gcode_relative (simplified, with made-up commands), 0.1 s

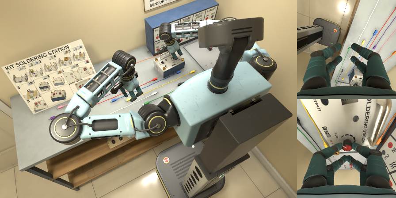R 520 -144 98, -2 -38 -92, 100 -6 0, 15, tips 19 -14 129, 19 17 130, -19 5 130, -19 -4 130. L 295 239 221, 0 0 -100, 94 34 0, 21, tips 18 18 131, 19 -19 131, -19 -19 131, -19 19 131. Base. Camera -211 353 963, 51 -20 -84, -43 -90 -5

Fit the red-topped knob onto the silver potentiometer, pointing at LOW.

T1 G91 G1 X0.0 Y0.0 Z0.0 A0.0 B0.0 C0.0 S1.8
T1 M100 (thumb) 0.0 -12.6 6.5
T1 M100 (index) 0.0 19.1 11.5
T1 M100 (middle) 0.0 18.6 13.4
T1 M100 (ring) 0.0 -18.5 13.9
